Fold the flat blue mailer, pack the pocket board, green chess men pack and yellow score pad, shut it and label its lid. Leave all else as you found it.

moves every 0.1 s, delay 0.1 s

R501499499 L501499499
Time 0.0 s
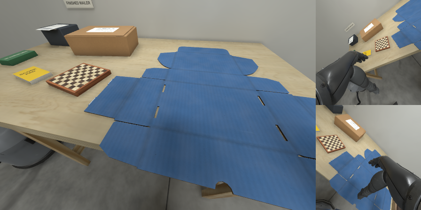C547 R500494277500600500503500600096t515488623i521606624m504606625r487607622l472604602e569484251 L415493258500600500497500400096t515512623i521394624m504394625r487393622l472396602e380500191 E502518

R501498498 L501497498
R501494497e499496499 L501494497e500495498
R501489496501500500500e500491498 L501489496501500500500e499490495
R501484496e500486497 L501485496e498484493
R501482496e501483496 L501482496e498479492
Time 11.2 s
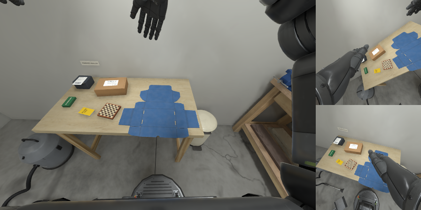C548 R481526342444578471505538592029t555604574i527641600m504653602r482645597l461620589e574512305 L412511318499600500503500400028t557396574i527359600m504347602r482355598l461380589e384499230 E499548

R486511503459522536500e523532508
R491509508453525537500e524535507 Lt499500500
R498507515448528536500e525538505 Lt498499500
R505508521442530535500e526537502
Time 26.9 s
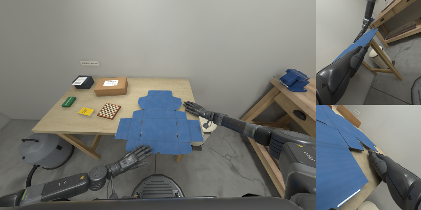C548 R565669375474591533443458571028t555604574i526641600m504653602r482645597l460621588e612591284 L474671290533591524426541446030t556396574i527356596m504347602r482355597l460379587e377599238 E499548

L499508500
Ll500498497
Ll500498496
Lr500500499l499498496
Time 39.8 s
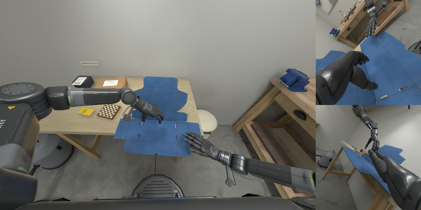C548 R547657301437570532441429539030t556604574i527643597m504654602r482645597l461621588e632583247 L491633336500600508400500507080t515501625i521406626m504405625r487405622l472404607e402559304 E499548

R473512451507501506500 L498546499501500500500
R473517458506501505500 L499536500
R473521466505501504500 L500524500
R472526478e479534495 L499511500
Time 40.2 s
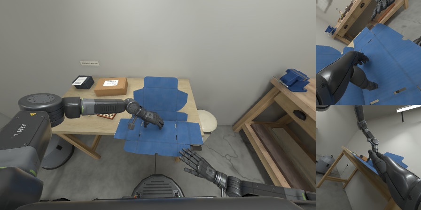C548 R537662283432562540448421533030t556604574i527643597m504654602r482645597l461621588e628592241 L492651336500600508400500507080t515501625i521406626m504405625r487405622l472404607e406570304 E499548

R471530488502500501500e476534499
R471534497e473535502 L497508500t500495501i500502500m500502500
R471535502 Lt501490501i500504501m500503500
R472533507 Lt501488501i500505501m500503500
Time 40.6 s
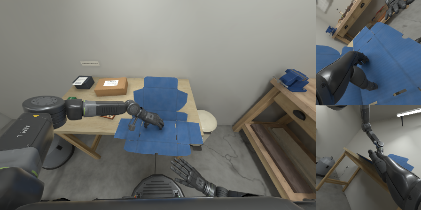C548 R526674277431558543450419530030t556604574i527643597m504654602r482645597l461621588e619606240 L492652337501600509400501507080t514501625i521407626m504406625r487405622l472404607e407572305 E499548

R475528511
R480518517 Lt501490501
R484510522 Lt501491501
R487504526 Lt501493500i500505500
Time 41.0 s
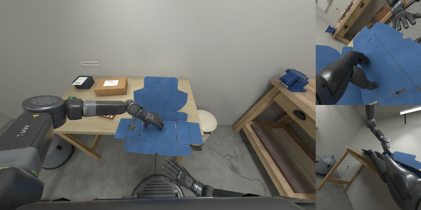C548 R516685280431558543450419530030t556604574i527643597m504654602r482645597l461621588e608617242 L492652337501600509400500507077t515499625i521406626m504409626r487405622l472404607e407571305 E499548

R489502526 Lt501495500i500504500m500499500
R493501517 Li500503500
Lt500496500i500502500
Lt500498500i500501500m500499500
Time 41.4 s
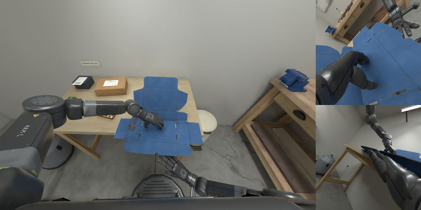C548 R512686289431558543450419530030t556604574i527643597m504654602r482645597l461621588e604620246 L492652337501600509400500507075t515498625i521407625m504408626r487405622l472404607e407571305 E499548

Lt501500500
Lm500499500
R500496500 Lt501501500i500500501
R499489497 Lm500498500
R499482495 Lm500499500
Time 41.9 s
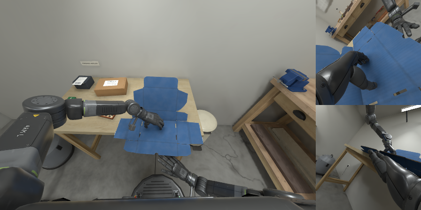C548 R512685289431559543450419530030t556604574i527643597m504654602r482645597l461621588e604619246 L492652337501600509400500507076t515498624i521407626m504407625r487405622l472404607e407571305 E499548

R500478495 Lt500502500
R501475500499500499500 Li500499499
R501473504499500499500
R501473509499500499500r500500501
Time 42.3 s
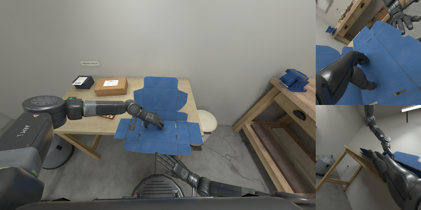C548 R512677287432560542449420531028t556604574i527643597m504651604r482643599l461621588e609616244 L493652337501600509400501507076t514498624i521407626m504406625r487405622l472404607e407571305 E499548

R501474514500500499500r500503498e513487506
R502475518498500497500m500503496r499504496
R504477521496500494500m500503496r498506493
R506478523495500491500m500501499r498506492l499503495
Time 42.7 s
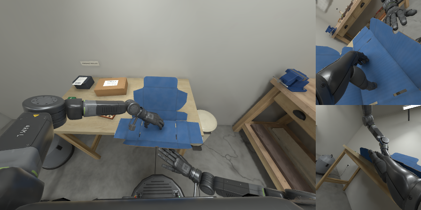C548 R513668292434564540446423533029t556604574i527643597m504654602r484641602l462620589e615610245 L492652338501600509400500507077t514498624i520407625m504406625r487405622l472404607e407571305 E499548

R508482525494500490500m500500501r498505493l498504494 Lt501501500
R508487525494500489500r498504494l497505492
R508492524493500489500m500499501r500500499l495506492 L497508497
R507496522493500489500m500501499r500499500l495505491
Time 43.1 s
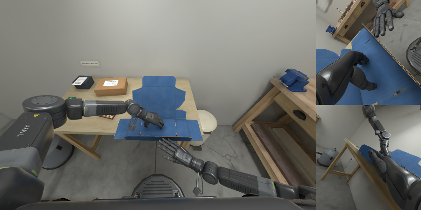C548 R516663299444575535436434539030t556604574i527643597m504654602r482644599l464620590e619605246 L492652338501600510400500506078t512499624i520405625m504406625r487405622l472404607e407571305 E499548

R507498520493500489500r501499500l494504492
R507500516492501489500m500502498r500503496l494502494
R506502513492501489500m500501498l494503494
R505504510493501491500r499505494l494500499
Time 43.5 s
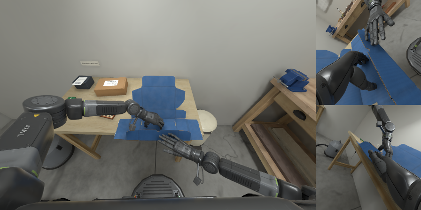C548 R519662305455585528427447544030t556604574i527643597m504654601r484641602l461624581e620605245 L492652338501600510400500506079t512499624i520405625m504406625r487405622l472404607e407571305 E499548

R505505509494501492500m500499501r498504495l496499501
R504505507495501494500r497503495l497498503
Rr496502496l498498503
Rr495502496l498498503
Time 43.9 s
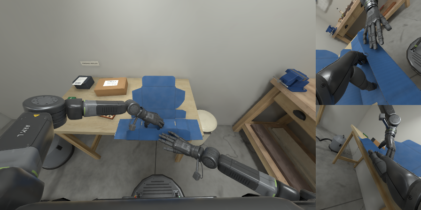C548 R521663307463590524423456546030t556604574i527643597m504654602r486644599l458625580e618608243 L492652338501600510400500506079t512499624i520405625m504406625r487405622l472404607e407571305 E499548

Rr494502496l499498504
Rr494502495l499497504
R500503503r494502495l499497504
R499502501499501502500r494501495
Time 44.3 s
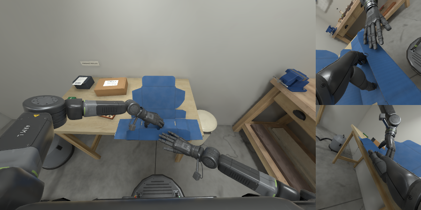C548 R521663308463590525423456546029t556604574i527643597m504653602r484645598l459625582e617608243 L492652338501600510400500506079t512499624i520405625m504406625r487405622l472404607e407571305 E499548

R497501497501501506500r494502494l499498503
R495500494503500509500r496501495l500497503
R493500491505500511500r501499501l500496504
R494501489505501511500r504498504
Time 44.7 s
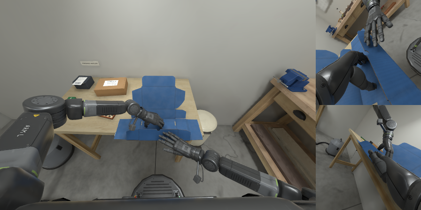C548 R519662306455585529427447543029t556604574i527643597m504653602r478646592l459624584e619606244 L492652338501600510400500506079t512500624i520405625m504406625r487405622l472404607e407571305 E499548

R494503487505501510500r504498505l500497503
R494503487504500508500r502498504
R494503488504500507500r501500501l500499502
R494503489503500506500l500499502e498502504
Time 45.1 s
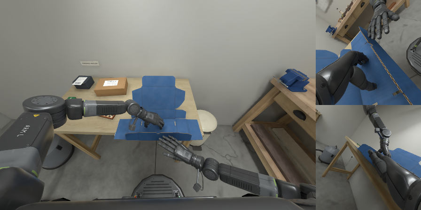C548 R517662301445576535435435539029t556604574i527643597m504653602r482644598l459621586e620604247 L492652338501600510400500506079t512500624i520405625m504406625r487405622l472404607e407571305 E499548

R495504489502500505500e498502503
R495505491502500505500e497504502
R495506490503500505500l501500500
R495507490503500505500l501501499
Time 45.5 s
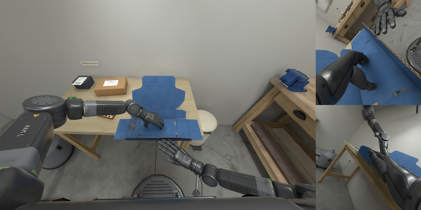C548 R515664297439570538441428537029t556604574i527643597m504653602r482645597l460621588e619605247 L492652338501600510400500506079t512500624i520405625m504407625r487405622l472404607e407571305 E499548

R497506489503499505500l500502498
R508497484l500502498
R521485481
R533477486499499498500
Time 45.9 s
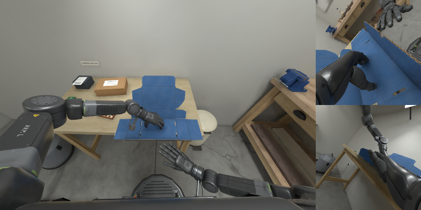C548 R516664291435565540444424533029t556604574i527643597m504653602r482645597l460623586e619606247 L493652338501600510400500506079t512500624i520405625m504406625r487405622l472404607e407571304 E499548

R537474497498498496500
R541473508496496494500
R542472516496495493500
R544473520495494492500
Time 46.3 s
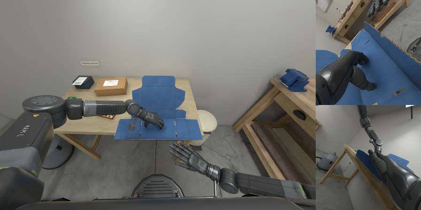C548 R531654290438570536439428534029t556604574i527643597m504653602r482645597l460623586e629590245 L492652338501600510400500506079t512500624i520405625m504407625r487405622l472404607e407571305 E499548

R544472520495494491500
R544473520495494491500
R541474518496495492500
R526483512497497495500
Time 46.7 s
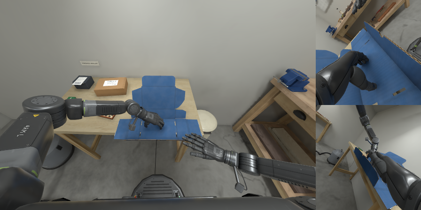C548 R549644298444579526428438532029t556604574i527643597m504653602r482645597l460623586e636569246 L492652338501600510400500507079t512500624i520405625m504407625r487405622l472404607e407571304 E499548

R510492505
hold
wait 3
R498500501
hold
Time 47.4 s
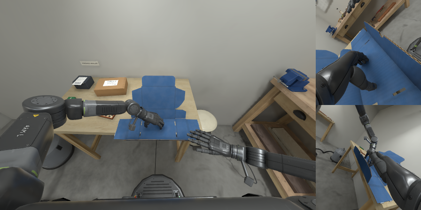C548 R554641300446581524426441532029t556604574i527643597m504653602r482645597l460623586e637563245 L492652338501600510400500507079t512500624i520406625m504407625r487405622l472404607e406571304 E499548

R498500501
hold
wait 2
Rt500499501i498497504m500499501
Rt502491507i493477520m499477517r500491508l500499501
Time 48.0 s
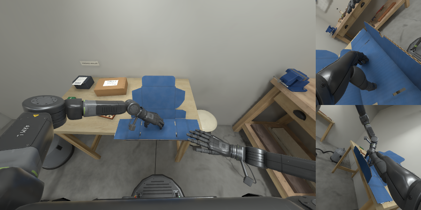C548 R554641300446581524426441532029t556604574i527643597m504653602r482645597l460623586e637563245 L492652338501600510400500506079t512500624i520406625m504407625r487405622l472404607e406571304 E499548

Rt498478512i490445530m499430521r502452523l501482513
Rt488466512i493420522m501401488r506410504l509440515
Rt474458503i497435508m502421458r507412464l516421484
Rt472462495i500463498m503464457r505449447l513442461
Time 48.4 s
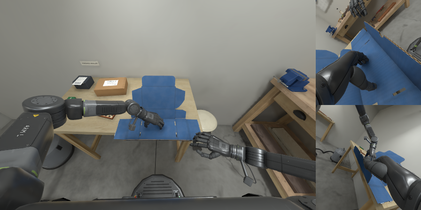C548 R554641300446581524426441532000t547577588i516575629m504561611r487569614l466579604e637563245 L492652338501600510400500506079t512500624i520405625m504407625r487405622l472404607e406571304 E499548

Rt480475495r502487464l510479462
Rt489488497m500498493
Rt497497498i500497499m500500495l501500495
R492496507499500499500t498498498i501495499
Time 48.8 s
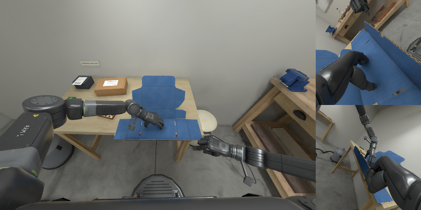C548 R554641300446581524426441532000t523546583i517552626m506543577r490540567l477539561e637563245 L492652338501600510400500506079t512500624i520405625m504407625r487405622l472404607e406571304 E499548

R480491518499500497500
R474496523499500497500
R479512519
R489520518
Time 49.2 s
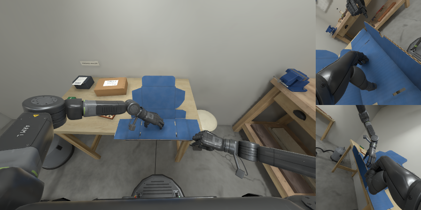C548 R547640306448583523424444533000t521544581i518547624m506544574r490540566l477539560e636566248 L492652338501600510400500506079t512500624i520405625m504407625r487405622l472404607e406571304 E499548

R497514524501501501500
R498502532502501503500
R493497536502501505500
R484495535503502506500i499502501
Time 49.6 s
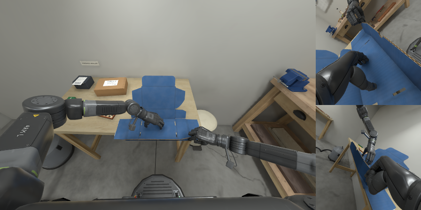C548 R545644316446581524426441533000t521544581i518546624m506544574r490540566l478539560e634574254 L492652338501600510400500507079t512500624i520406625m504407625r487405622l472404607e406571304 E499548

R476496530503504506500
R468498522503505505500i499503501
R463501515502504504500
R461505507
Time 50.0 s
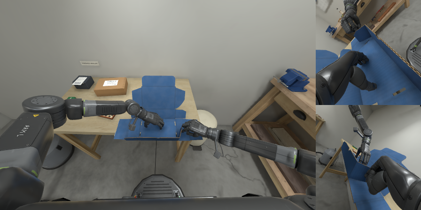C548 R535643327442576530432434534000t521544581i517547624m506544574r490540566l478539560e629583260 L492652338501600510400500507079t512500624i520406625m504407625r487405622l472404607e406571304 E499548

R464510501501499501500i499503501
R467511495499493499500
R471510490497484496500
R476506488492478493500
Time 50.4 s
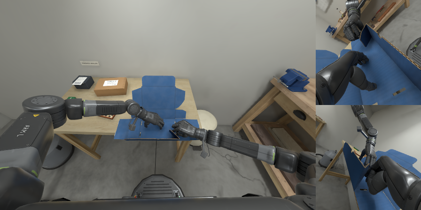C548 R522647327440575526431434531000t521544581i517549625m506544574r490540566l478539560e623592266 L492652338501600510400500507079t512500624i520405625m504407625r487405622l472404607e407571304 E499548

R483505488485476490500i499500500
R489503491482478489500e480465551
R495502495487486492500i500499500e485479531
R499501497495496497500e496494508
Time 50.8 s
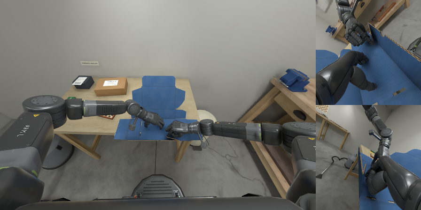C548 R516650321446584494417448518000t521544581i517549625m506544574r490540566l478539560e616581286 L493652337501600509400500507079t513500624i520405625m504407625r487405622l472404607e407571304 E499548

R504498501505508503500
R507496506513516507500i500499500
R510496508516520509500
R516494510514520508500
